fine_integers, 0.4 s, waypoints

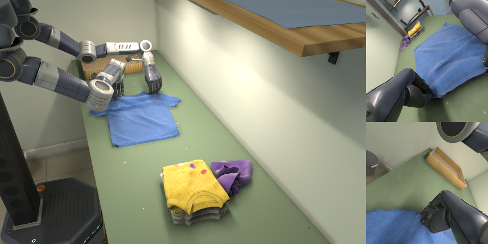R 417 157 815, 0 0 -100, -7 100 0, 0, tips 15 34 125, 21 48 125, 4 48 126, -12 47 122, -28 49 110. L 612 157 815, 1 -4 -100, -10 99 -4, 0, tips 14 -39 125, 20 -50 125, 4 -48 126, -13 -48 122, -28 -49 109. Base. Camera 370 -1225 1563, 24 79 -56, 96 -28 1
41669,15739,81514,1117,-31370,57,0,1514,3378,12452,2114,4849,12506,398,4820,12589,-1207,4714,12171,-2787,4916,10952,61241,15739,81463,-1521,31303,-575,0,1378,-3888,12484,2011,-4962,12538,355,-4762,12564,-1295,-4757,12162,-2793,-4915,10933,0,0,0

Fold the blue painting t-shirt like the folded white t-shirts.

41489,17882,81458,1107,-31378,48,0,1685,4946,11961,1964,4087,12217,456,4348,12323,-1203,4697,12165,-2764,4992,10945,61258,17826,81371,-1782,31322,-719,0,1618,-5608,11836,1958,-3950,12135,428,-4280,12313,-1296,-4752,12163,-2784,-4911,10933,-2,9,3
